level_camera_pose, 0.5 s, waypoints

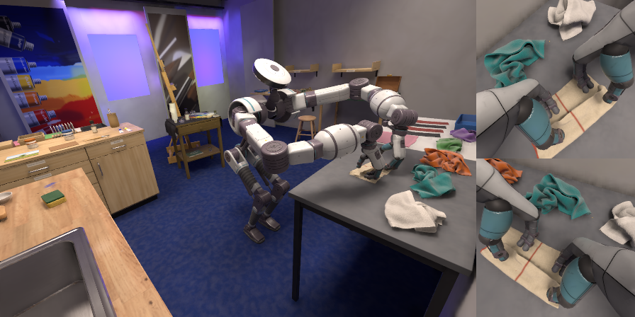R 611 570 1011, -14 80 58, 54 55 -63, 37, tips 21 30 153, 30 86 154, 6 88 154. L 726 565 1071, -36 80 47, -25 -57 78, 36, tips 21 -30 153, 30 -86 154, 6 -86 154. Base. Camera 1407, -3 41 91, 100 8 0
R653642503486580558554555437037t500500500i500500500m500500500 L682641518464580547475443578036t500500500i500500500m500500500 B500500500

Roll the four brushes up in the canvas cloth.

R653640503489588547561543434079t500482500i500517500m500532498 L682638518466588534467455583071t500518500i500482500m500483500
